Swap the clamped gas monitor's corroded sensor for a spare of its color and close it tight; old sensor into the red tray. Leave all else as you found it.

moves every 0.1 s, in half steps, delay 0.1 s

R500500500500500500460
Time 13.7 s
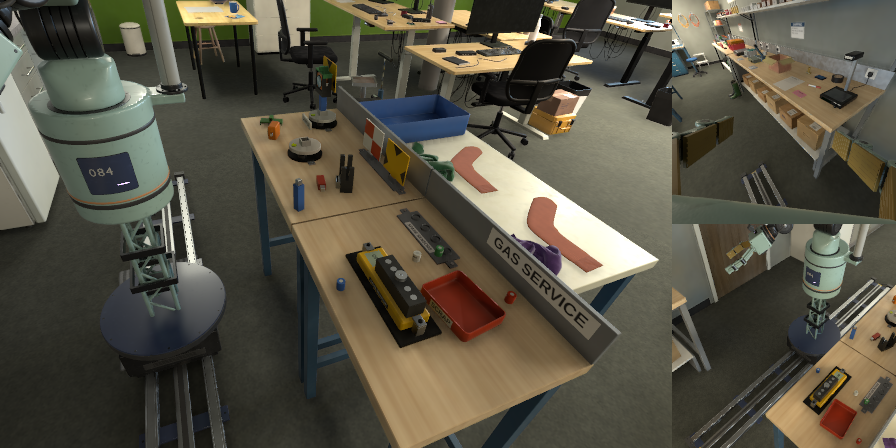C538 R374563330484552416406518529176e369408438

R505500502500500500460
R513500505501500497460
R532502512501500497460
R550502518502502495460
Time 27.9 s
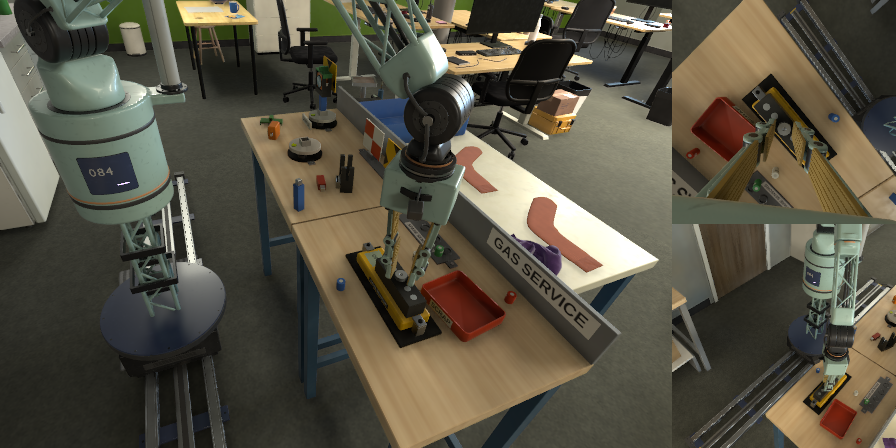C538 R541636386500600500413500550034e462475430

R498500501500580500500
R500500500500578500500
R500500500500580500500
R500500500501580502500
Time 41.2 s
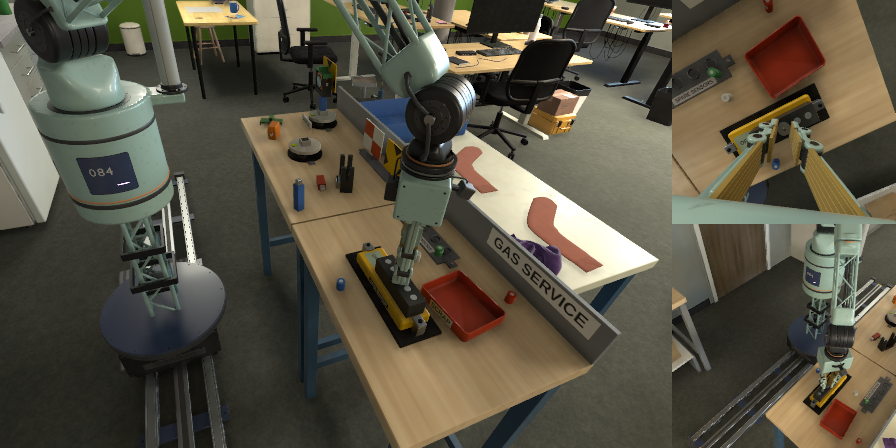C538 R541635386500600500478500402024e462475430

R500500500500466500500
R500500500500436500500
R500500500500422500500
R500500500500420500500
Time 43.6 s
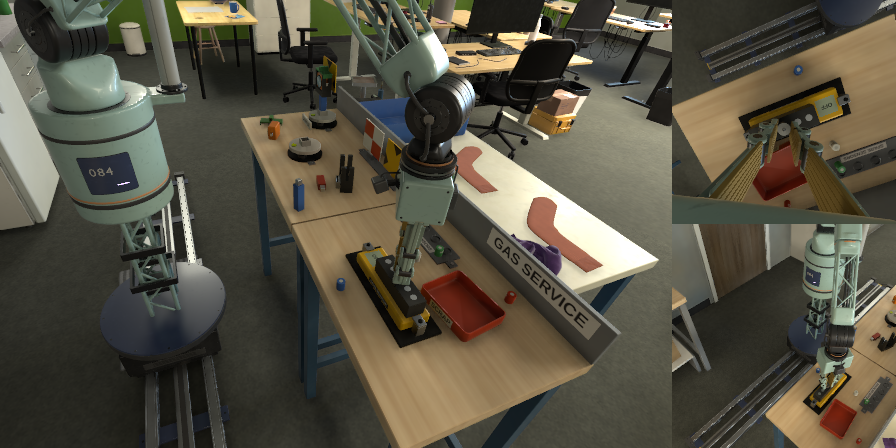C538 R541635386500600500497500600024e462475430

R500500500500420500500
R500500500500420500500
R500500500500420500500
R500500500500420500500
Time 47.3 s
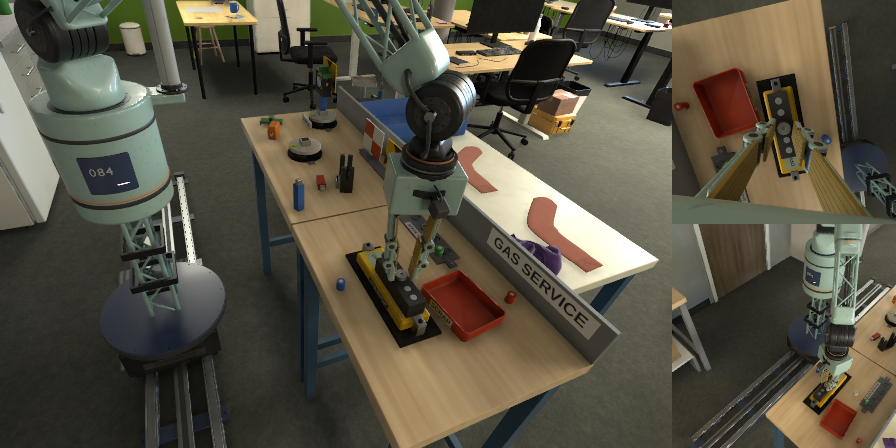C538 R541634386500600500400500503034e462474430

R500500500500580500500
R500500500500580500500
R500500500500578500500
R500502500500578500500
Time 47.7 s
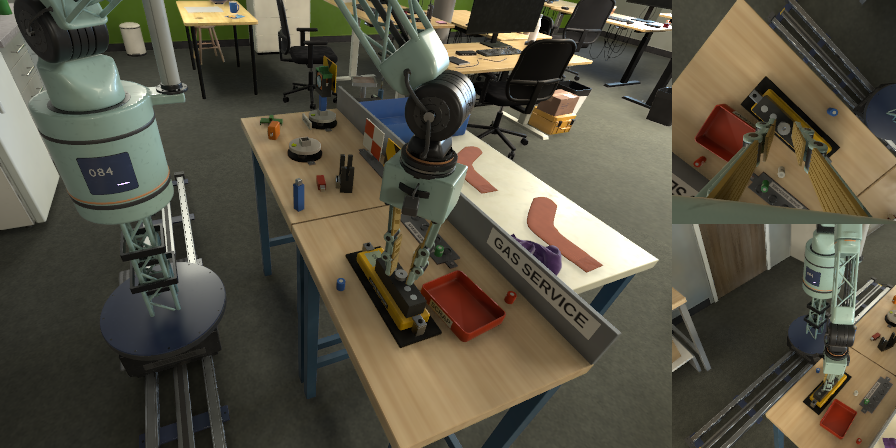C538 R541634386500600500420500560034e462474430

R500502500500580500500
R501502502500580500500
R501500502500578500500
R500500500500578500500
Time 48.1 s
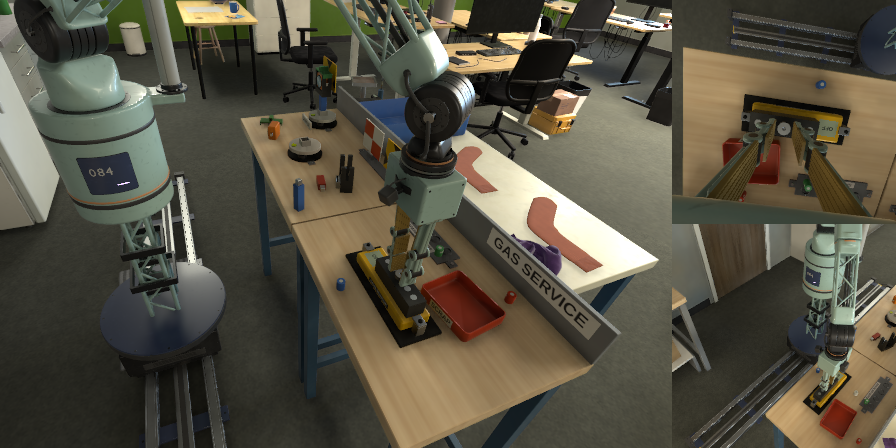C538 R541635386500600500468500595034e462475430

R499500498500580500500
R500502500500580500500
R500502500500578500500
R500500500500578500500
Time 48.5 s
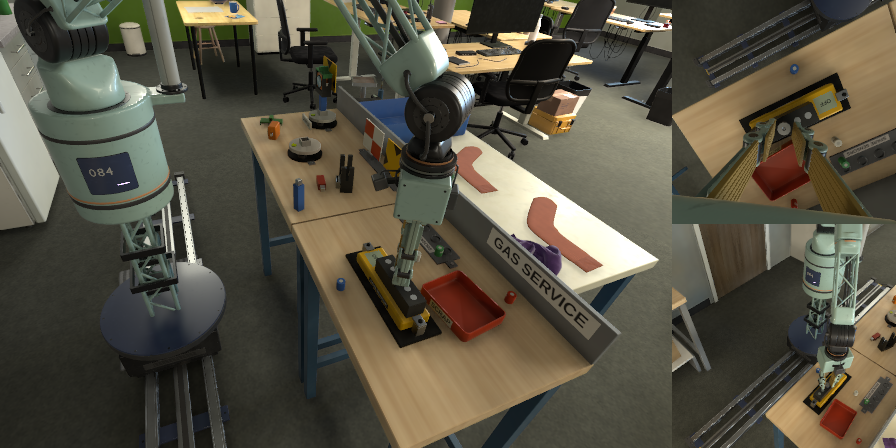C538 R541635386500600500528500596034e462475430

R500500500500578500500
R500500500500558500500
R500500500500526500500
hold
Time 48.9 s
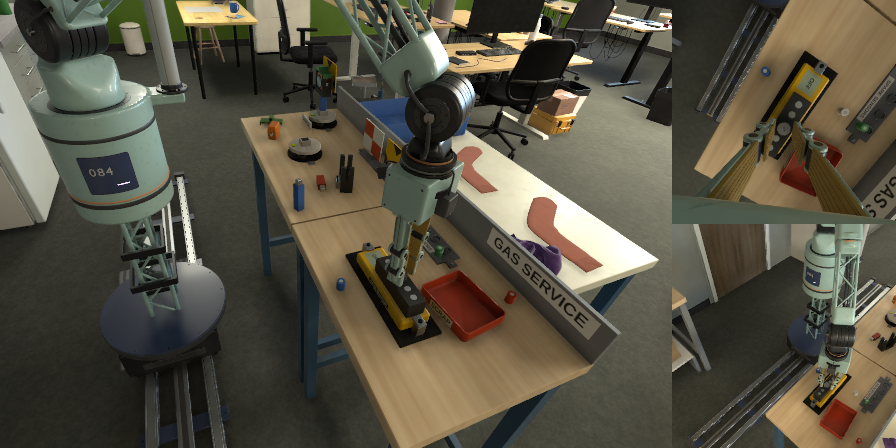C538 R541635386500600500570500572034e462475430

hold
R500500500500500500485
hold
hold
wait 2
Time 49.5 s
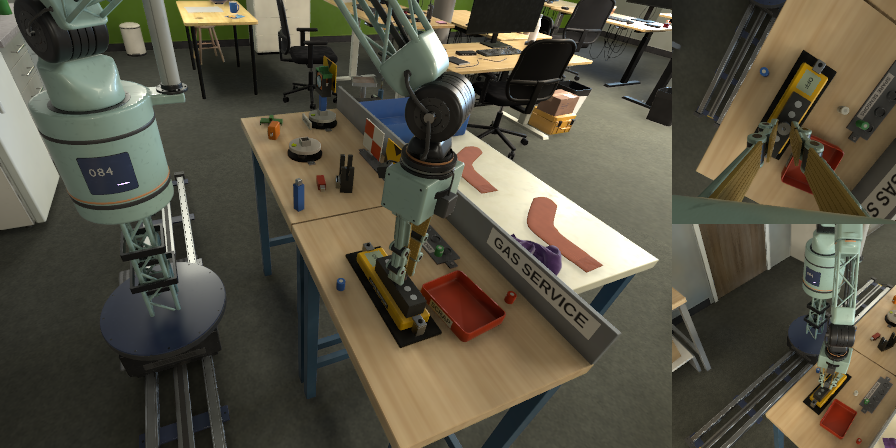C538 R541635386500600500570500571025e462475430

hold
R500500500500492500492
R500500500500462500500
R500500500500434500500
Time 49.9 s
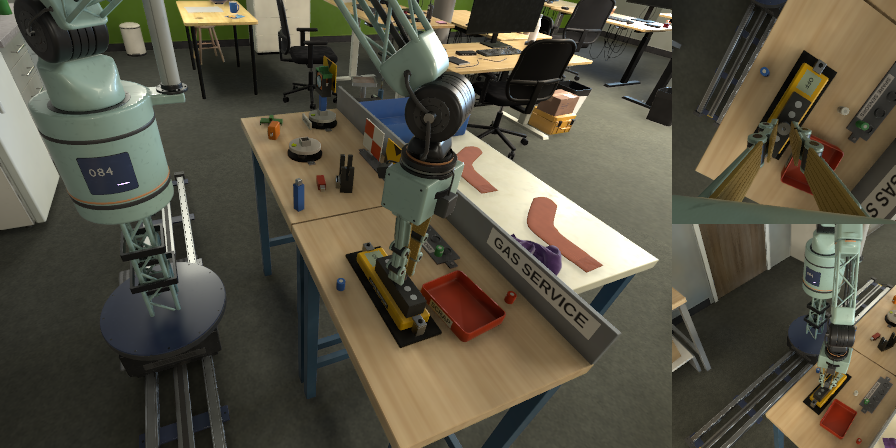C538 R541635386500600500565500576024e462475430

R500500500500422500500
R500500500500420500500
R500500500500422500500
R500500500500422500500
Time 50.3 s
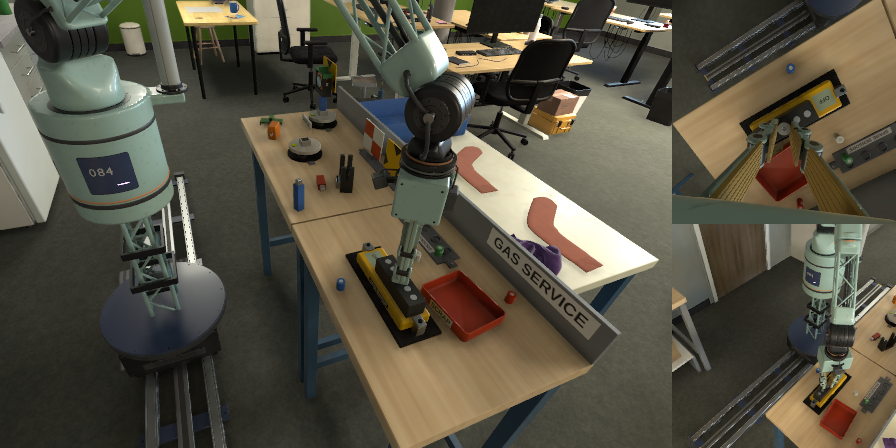C538 R541635386500600500512500599024e462475430

R500500500500420500500
R500500500500420500500
R500500500500420500500
R500500500500422500500
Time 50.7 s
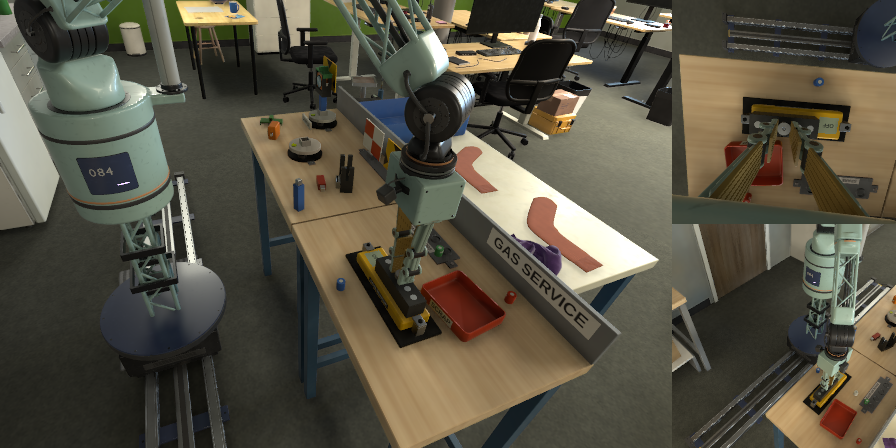C538 R541635386500600500460500592024e462475430

R500500500500422500500
R500500500500420500500
R500502500500420500500
R500502500500422500500
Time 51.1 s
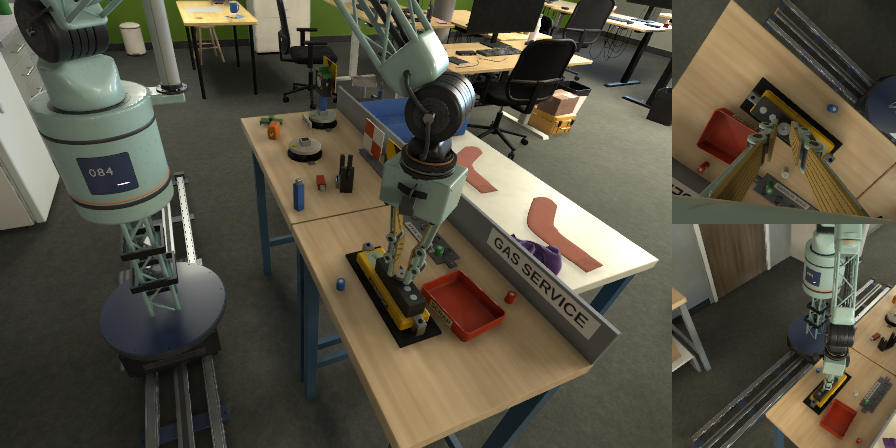C538 R541635386500600500411500546024e462475430

R500502500500422500500
R500502500500420500500
R500502500500420500500
R500502500500422500500
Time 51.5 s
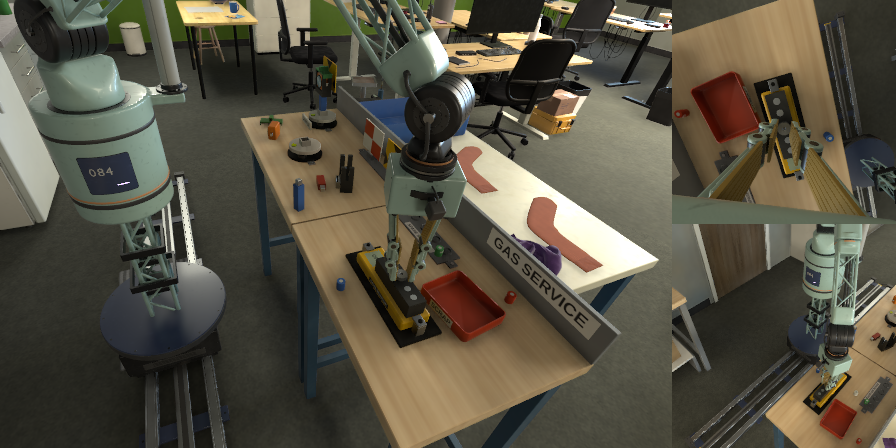C538 R541635386500600500400500495024e462475430

R500502500500422500500
R500502500500420500500
R500500500500436500500
R500498500500468500500
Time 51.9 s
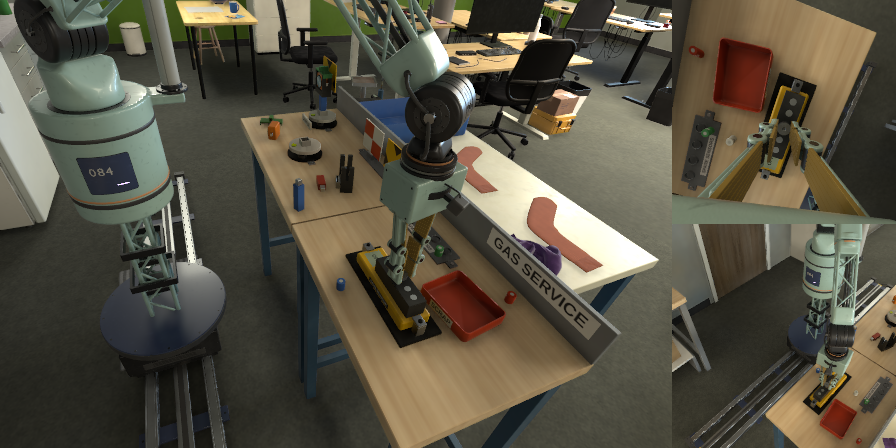C538 R541635386500600500421500439024e462475430

hold
R500496500
R500496500
hold
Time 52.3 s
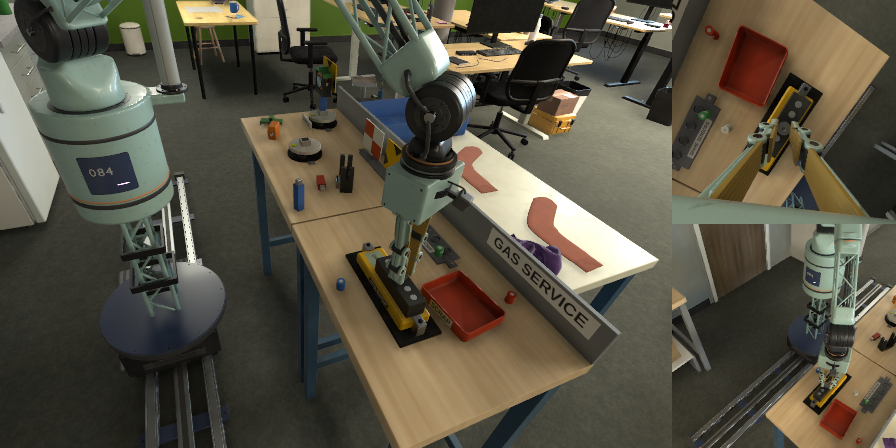C538 R541634386500600500430500428024e462474430

hold
hold
R500488500
R501474497
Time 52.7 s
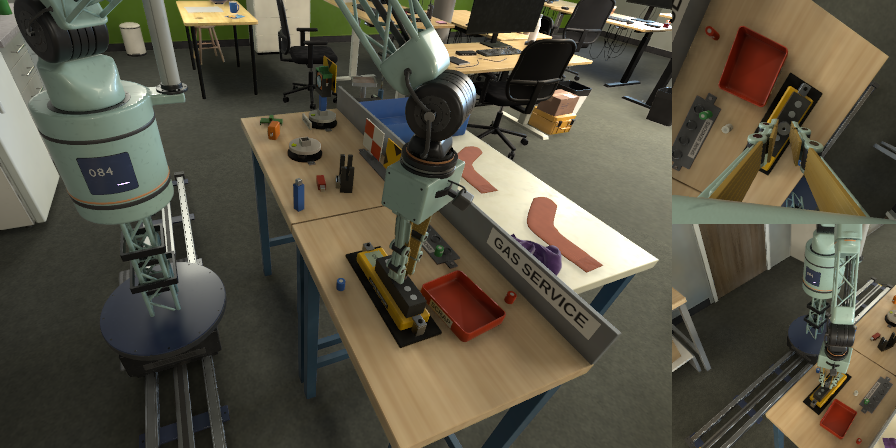C538 R541634386500600500430500428024e462474430

R503464492
R506466480500502500500
R513478457500506500500
R522490433500510500500
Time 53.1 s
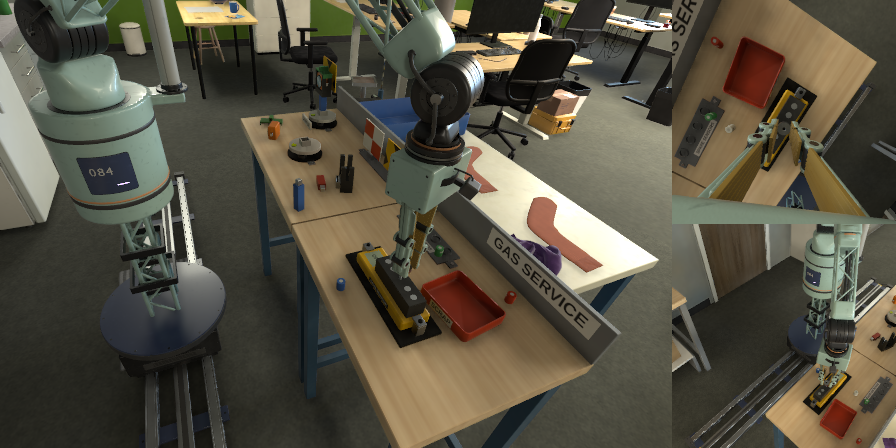C538 R542626382500600500430500429024e460471430

R527508417500510500500
R528522410500510500500
R528538410499510498500
R528550412496510497500
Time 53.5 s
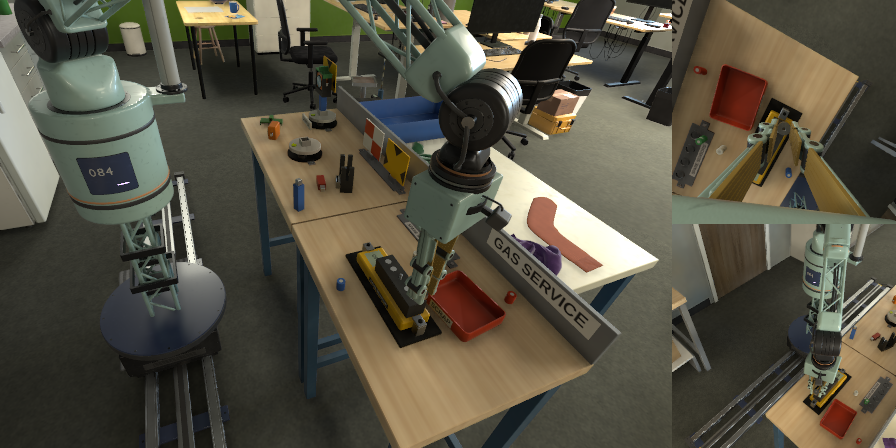C538 R548628365498600502424500435024e462484421

R524564423496510495500
R521572435496510495500
R515576451496510497500
R511570471496508497500
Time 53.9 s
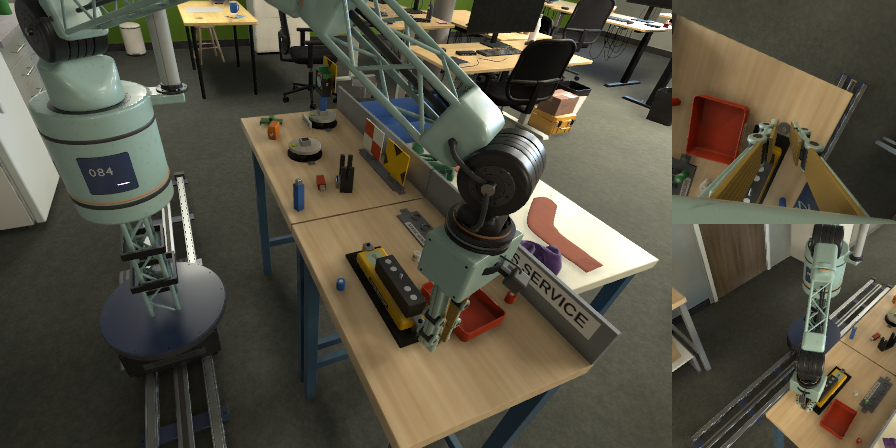C538 R553642349499600502420500440024e466505410

R505556487495506498500
R502538495
R500524500
R500514500499500498500
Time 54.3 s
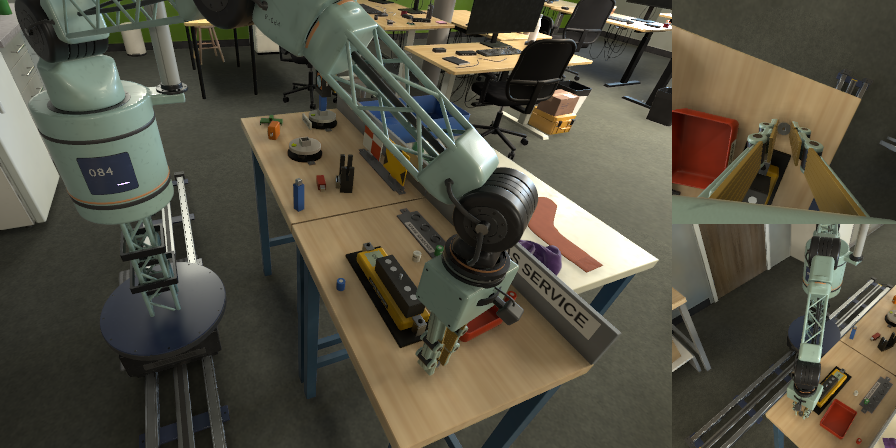C538 R554653347499600500418499443024e468516408

R500506500
hold
hold
R500500500500500500538
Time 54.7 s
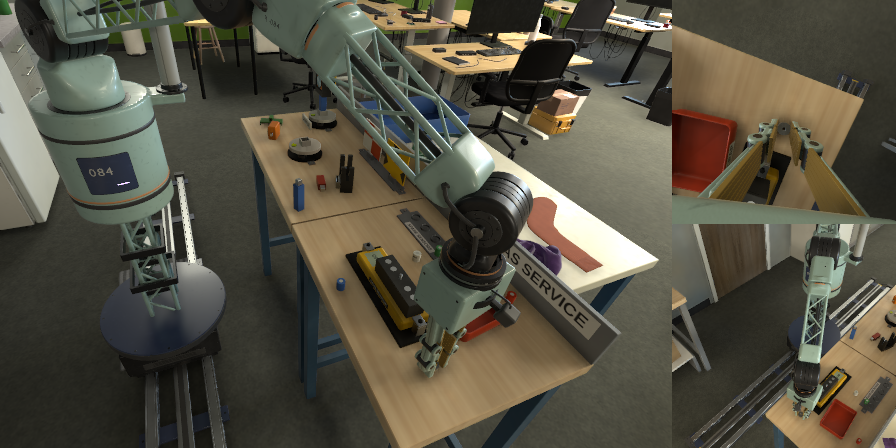C538 R554654347500600500418500443024e468516408

hold
hold
hold
hold
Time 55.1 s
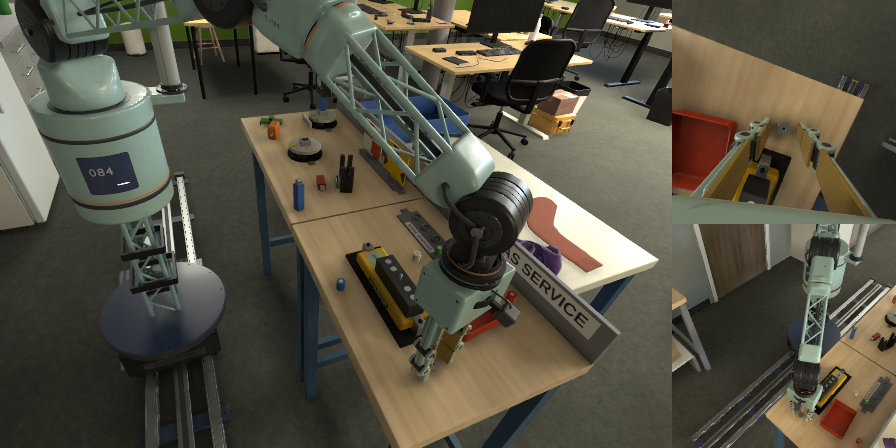C538 R554654347500600500418500443060e468516408

hold
R500494500
R500480500
R498458505498502501500
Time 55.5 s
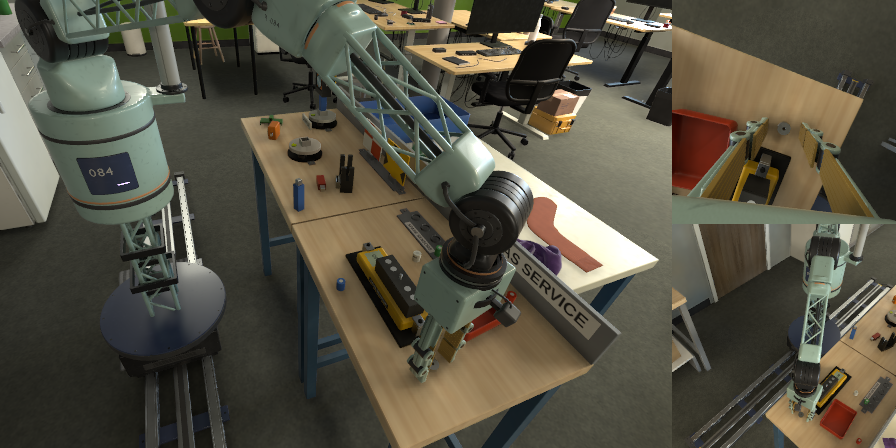C538 R554652347500600500418500443062e467514408

R495436513496504500500
R491428528492504497500
R485432544489506494500
R481442559486510493500
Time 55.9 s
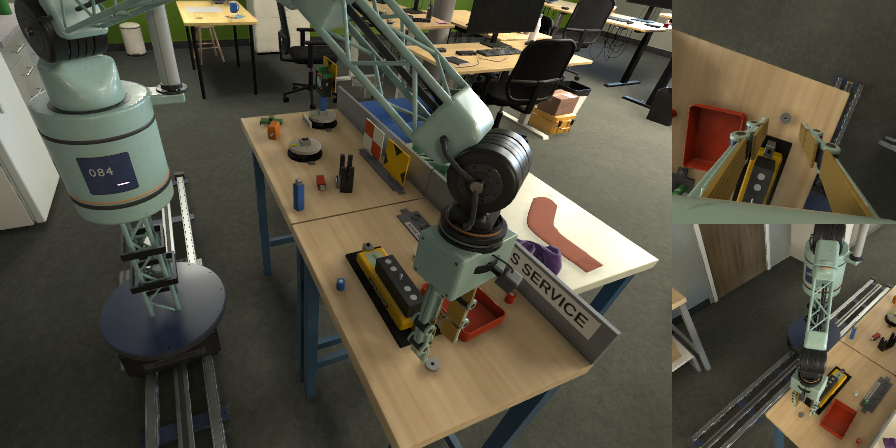C538 R552640351502600495416500446062e465502412

R476448577484512494500
R472456590481512493500
R469470600481512493500
R468484601481512493500
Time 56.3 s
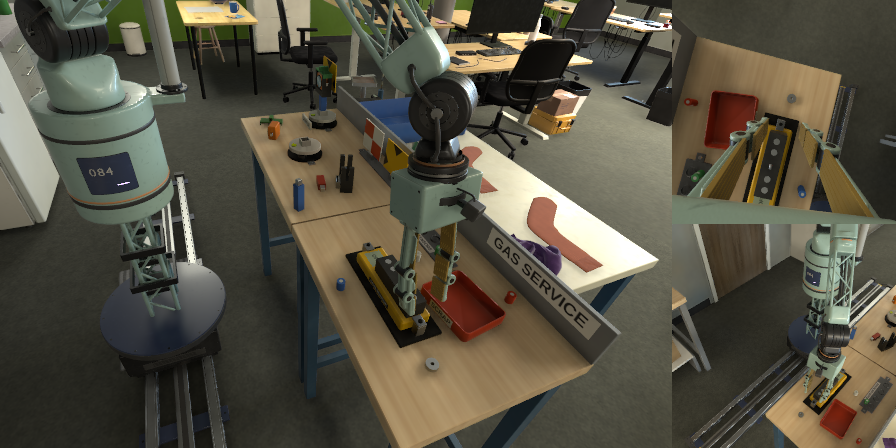C538 R547630368509598481412500453062e460475427

R473502585484512494500
R478514567487510495500
R485530544492508497500
R492540526496506500500
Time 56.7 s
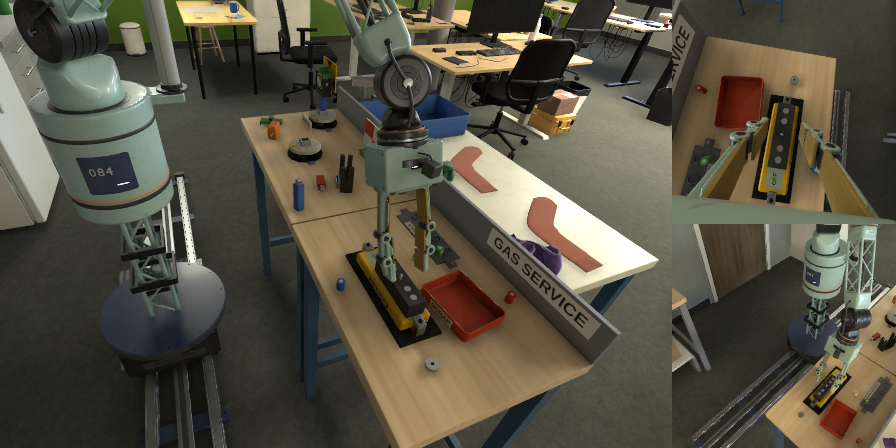C538 R541631386514594469408501460062e459461443

R496544511498504501500
R499542503
R498532501
R499520498
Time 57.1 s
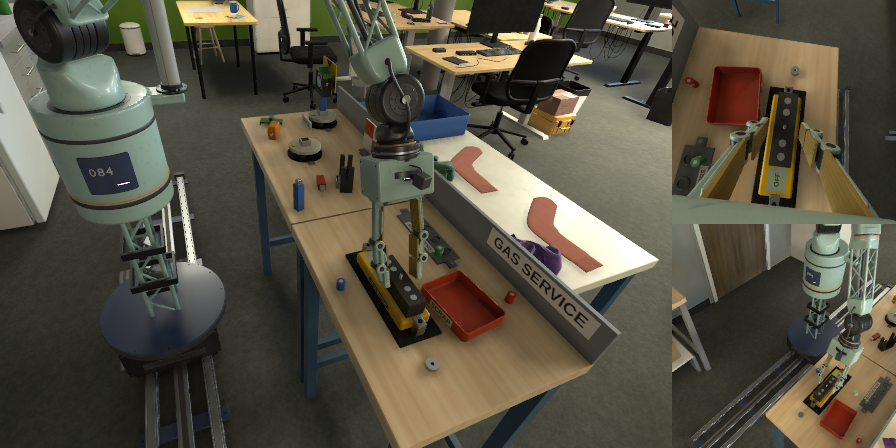C538 R540639388514593467407500462062e463466445

hold
R500502500
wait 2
R498500501500500500473
hold
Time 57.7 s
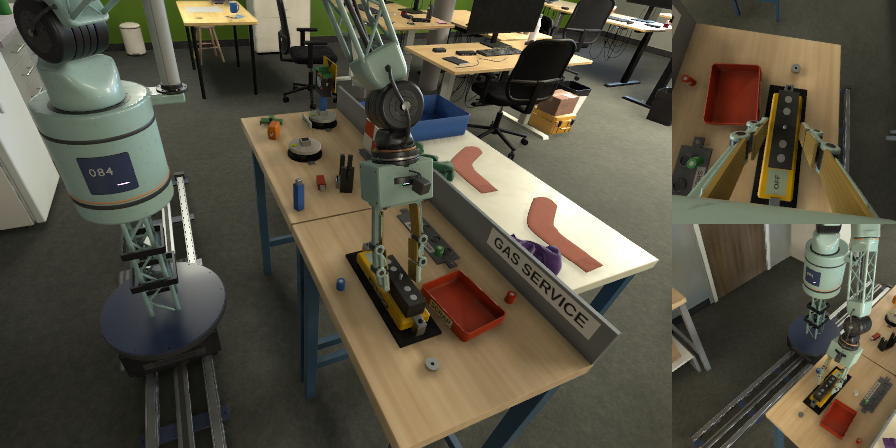C538 R541641388514593467407500462062e464468444

hold
hold
hold
hold
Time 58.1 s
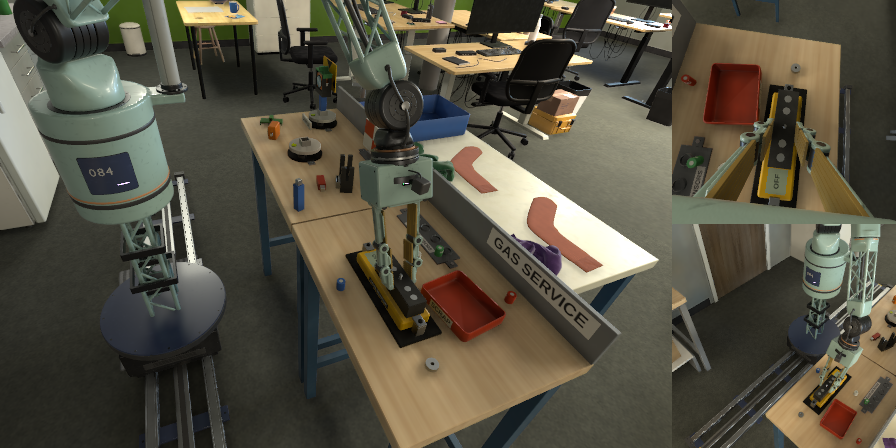C538 R540641388514593467407500462040e464468444

hold
R500492500500500500493
R500476500500500500504
R500454500
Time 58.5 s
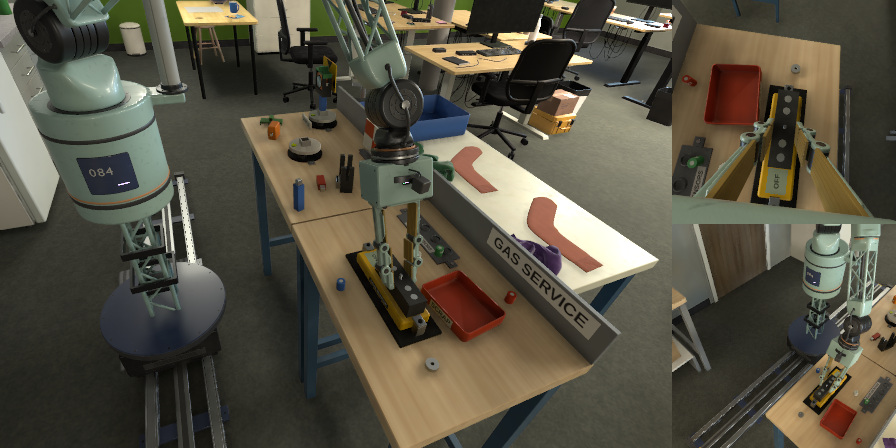C538 R540640388514593467407500462040e464467444

R500434500
R496420497
R492412493
R483418482
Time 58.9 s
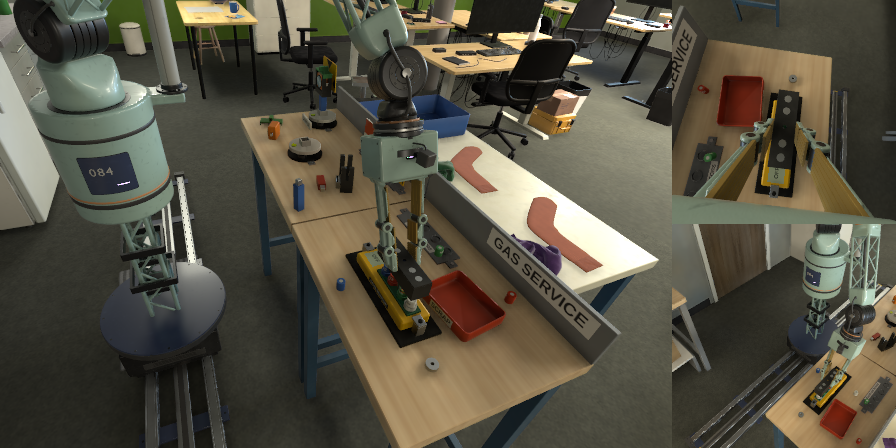C538 R540625387514593467407500462040e458459447

R470432470
R462462460
R456490459
R456528459
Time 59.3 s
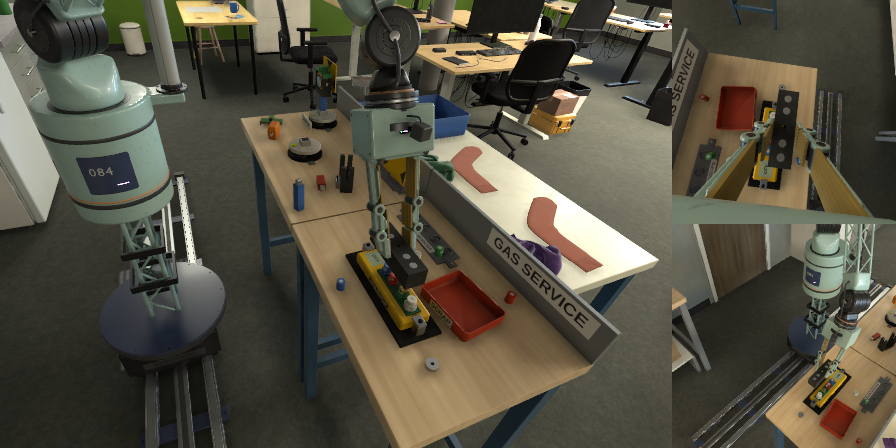C538 R533613381514593467407501462040e449449445

R457562460
R467588467
R476600478
R485600487
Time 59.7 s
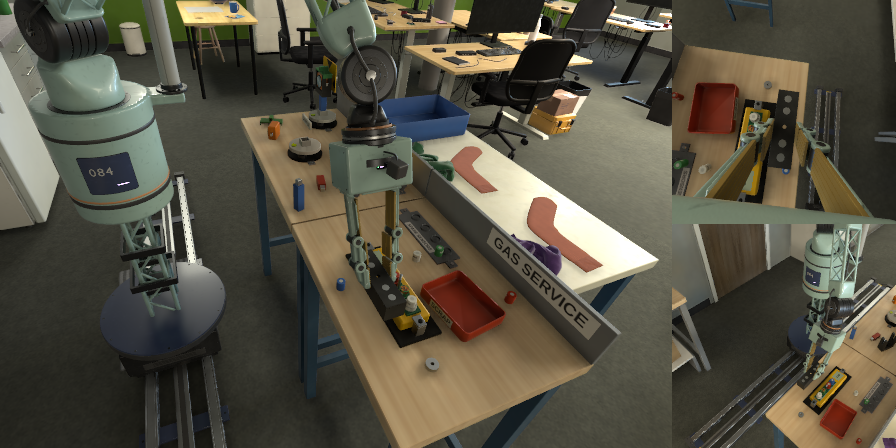C538 R524630372514594467407500462040e451457435

R492592493
R496574497
R500556500
R501536502
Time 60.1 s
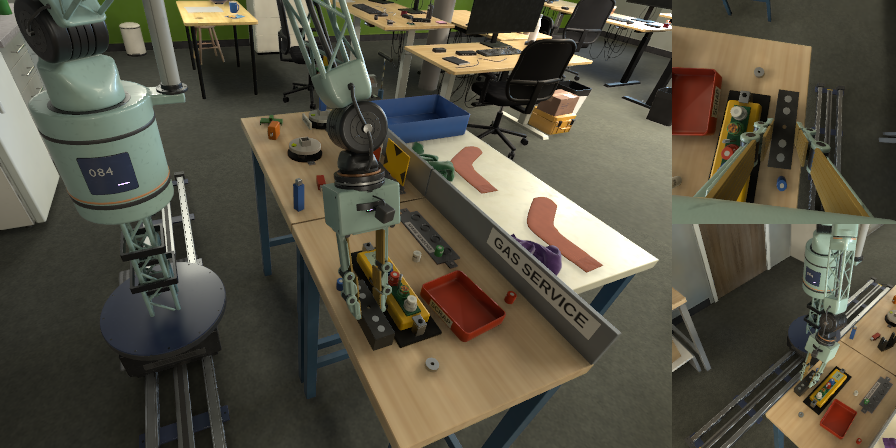C538 R523646371513593467407500462040e456466431

R501520502
R500508500
hold
hold
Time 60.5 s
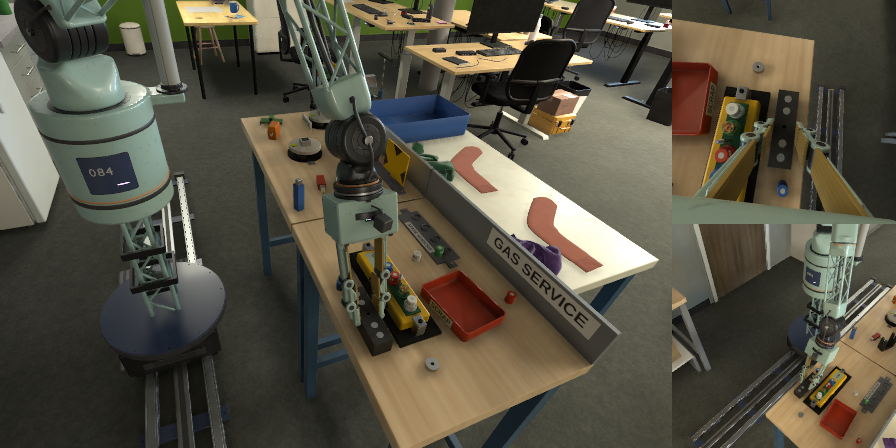C538 R523650371514593467407500462040e459470430

R500502500500500500513
hold
hold
hold
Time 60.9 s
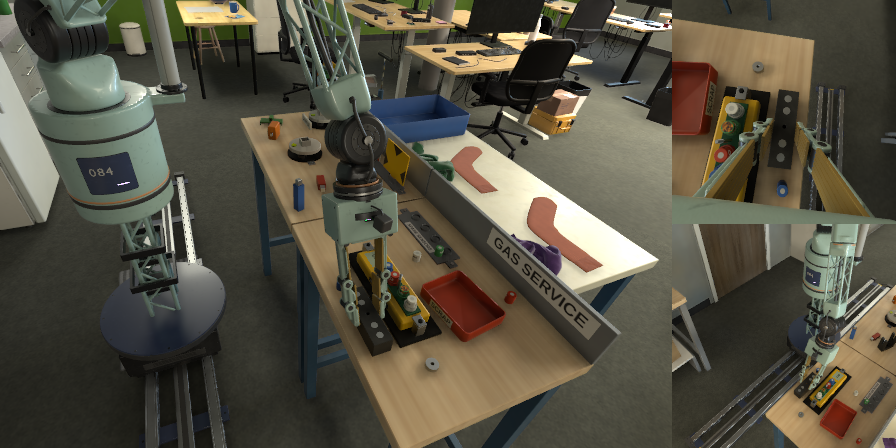C538 R523650371514593467407500462049e459470430

hold
R500490500
R500478500
R501458502
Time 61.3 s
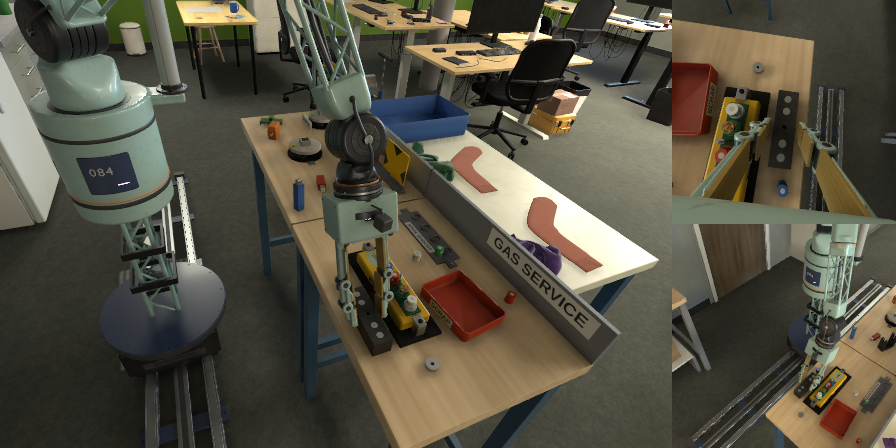C538 R523649371514593467407500462053e458470430

R504442503
R516432510
R533430520
R552440531
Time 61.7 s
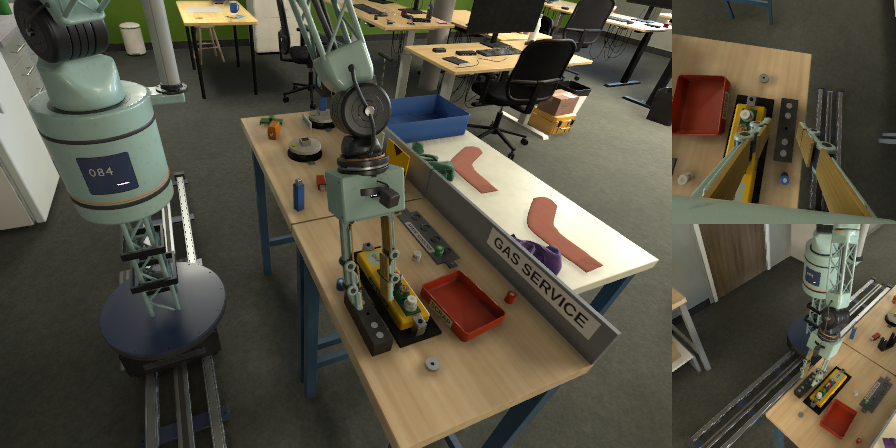C538 R526636373514593467407501462053e454462433

R564456538
R562484538
R552510531
R536532521
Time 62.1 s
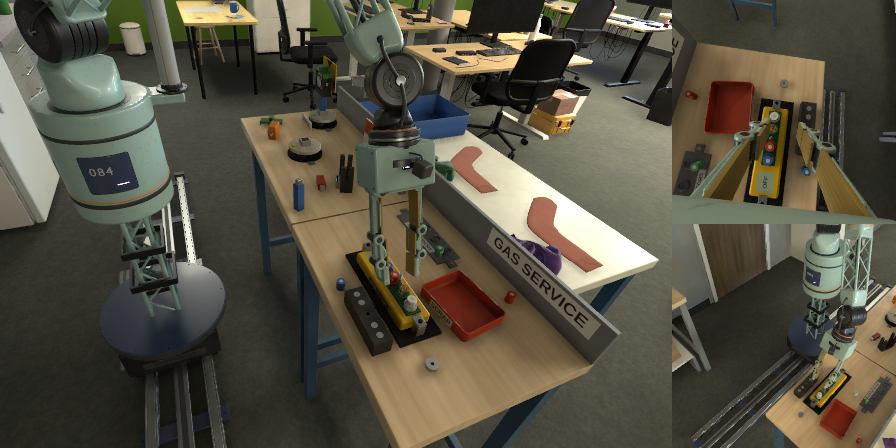C538 R538629381513593467407499463053e457459441

R521548512
R509550505
R502542499
R500528500
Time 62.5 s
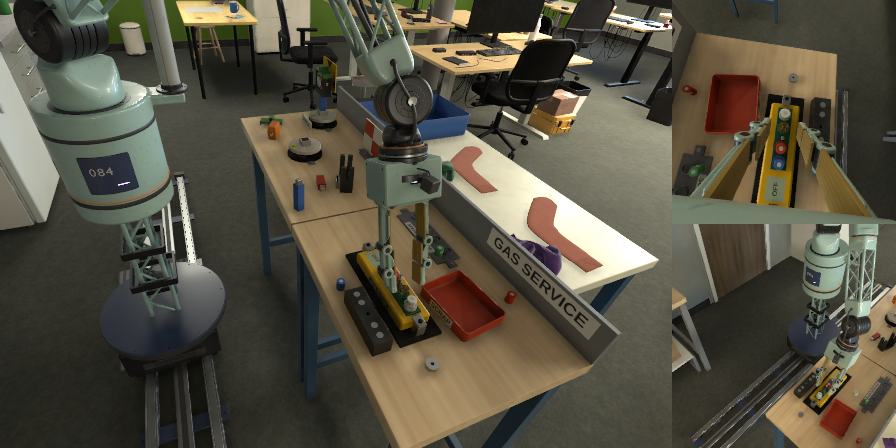C538 R542638383513593467407499463053e463467442

R500518500
R500510500
hold
hold
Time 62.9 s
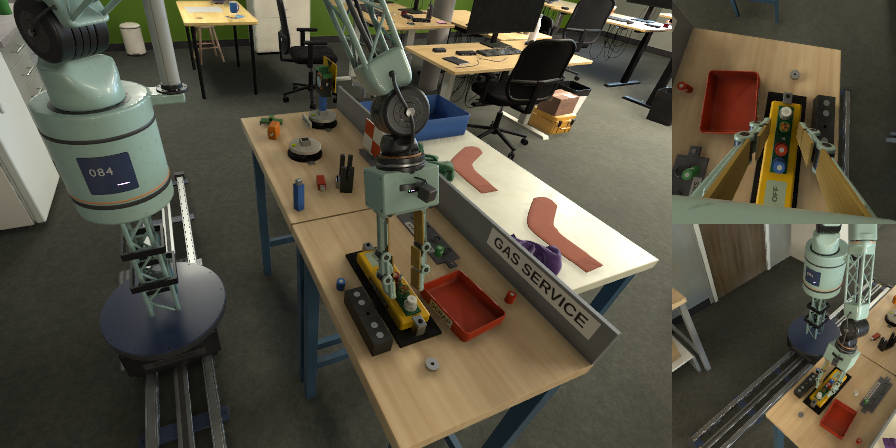C538 R542642383513593467407500462053e464470441

R500498500500500500460
R500500500500500500460
R500500500500500500460
R500500500500500500460
